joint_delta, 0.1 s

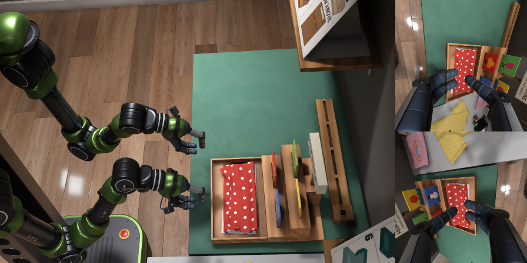R joints -23 6 136 -22 -75 -165, 549 -95 198, 50 0 -87, -87 0 -50, 13, tips 0 -16 145, 12 14 146, -12 14 146. L joints -23 7 136 -23 -75 -166, 549 95 199, 50 0 -87, 87 0 50, 12, tips 0 16 145, 12 -14 146, -12 -14 146. Torso joints 537. Base. Camera 677 -737 1433, -8 58 -81, 100 1 -9

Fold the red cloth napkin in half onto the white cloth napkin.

done
